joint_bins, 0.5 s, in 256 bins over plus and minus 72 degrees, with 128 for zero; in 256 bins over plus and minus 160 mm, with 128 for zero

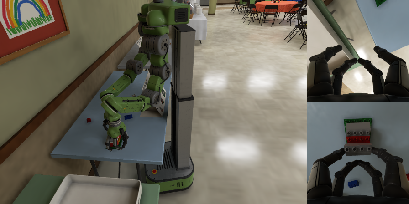R joints -50 12 49 19 151 95 -146, 399 182 863, 0 0 -100, 97 -23 0, 57, tips 18 -35 146, 18 38 146, -18 5 146, -18 -4 146. L joints 46 -11 38 90 110 160 107, 335 463 975, 0 0 -100, -72 -69 0, 76, tips 18 46 147, 18 -46 146, -18 -8 147, -18 8 147. Torso joints 832. Base. Camera 205 1171 1680, -8 -84 -54, -99 13 -6

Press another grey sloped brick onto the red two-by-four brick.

128 130 123 128 130 124 130 86 128 128 128 128 128 128 128 128 128 128 128 128 128 128 128 128 128 128 128 154 128 128 128 128 128 128 128 128 128 128 128 128 128 128 128 128
